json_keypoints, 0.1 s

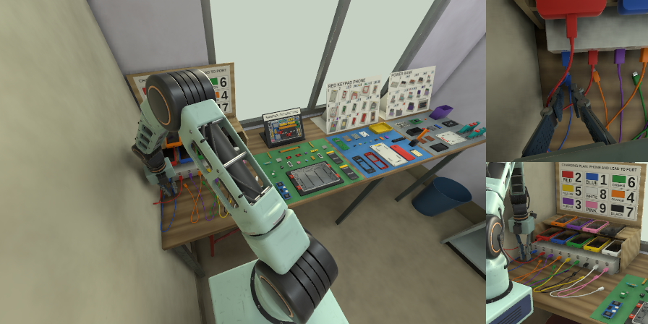R 521 277 32, 7 1 -100, 22 -98 0, 17. Base. Camera -5 110 707, 64 -22 -74, -32 -95 0
{"arm": {"points": [512.6, 275.5, 152.0, 517.3, 294.9, 32.2, 525.5, 258.8, 32.4]}, "base": [0.0, 0.0, 0.000]}

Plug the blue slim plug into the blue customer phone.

{"arm": {"points": [515.5, 274.8, 152.0, 521.0, 294.0, 32.3, 527.7, 257.6, 32.4]}}
